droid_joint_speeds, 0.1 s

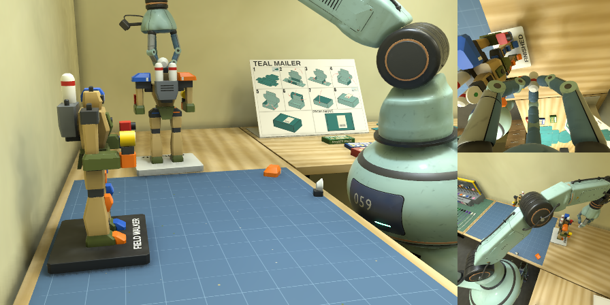R joints 61 45 47 6 86 80, 303 -550 1041, -5 2 -100, -78 -63 2, 14, tips 0 -15 146, 13 7 146, -14 8 146. Torso joints 236. Base. Camera 719 646 1099, -45 -86 -23, -89 46 0

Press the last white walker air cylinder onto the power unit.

[-0.19, -0.31, -0.09, -0.01, 0.34, -0.49, 1.00, 0.000, 0.000, 0.000, 0.000, 0.000, 0.000, 0.000, 0.000, 0.000, 0.000, 0.000, 0.000, 0.00]
